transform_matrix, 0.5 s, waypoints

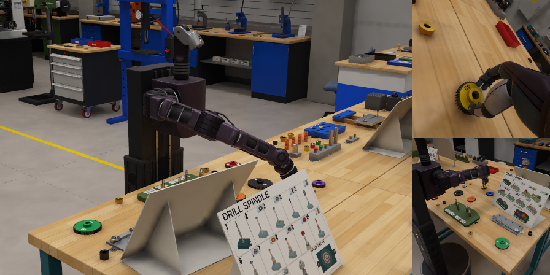R 618 27 892, 0 0 -100, 81 59 -1, 35, tips 13 16 104, 20 63 105, 5 64 105, -8 33 55, -18 33 50. Base. Camera 1506 -1553 1671, -62 73 -29, 76 65 2
matrix: -0.593 0.806 -0.004 0.618 0.806 0.593 -0.005 0.027 -0.001 -0.006 -1.000 0.892; gripper: 0.035; thumb: 0.013 0.016 0.104; index: 0.020 0.063 0.105; middle: 0.005 0.064 0.105; ring: -0.008 0.033 0.055; little: -0.018 0.033 0.050
base: 0.000 0.000 0.000

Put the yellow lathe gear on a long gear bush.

matrix: -0.592 0.806 -0.003 0.617 0.806 0.592 -0.004 0.027 -0.002 -0.005 -1.000 0.882; gripper: 0.032; thumb: 0.013 0.018 0.104; index: 0.020 0.059 0.105; middle: 0.005 0.060 0.105; ring: -0.008 0.034 0.055; little: -0.017 0.033 0.050
